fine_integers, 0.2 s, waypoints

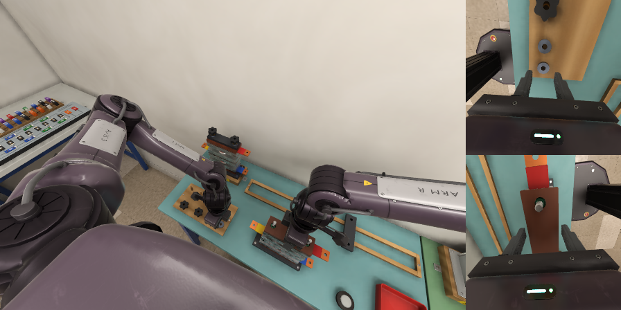R 348 -46 196, 0 0 -100, -100 1 0, 67. L 314 204 67, 0 0 -100, 100 0 0, 41. Base. Camera 123 38 781, 56 31 -77, 48 -88 0
34819,-4556,19619,22088,-22320,55,6715,31442,20424,6653,22208,22199,12,4054,0,0,0

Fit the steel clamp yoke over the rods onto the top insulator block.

34845,-4539,20142,22131,-22268,54,6715,31433,20418,6636,22216,22206,29,4054,11,2,1
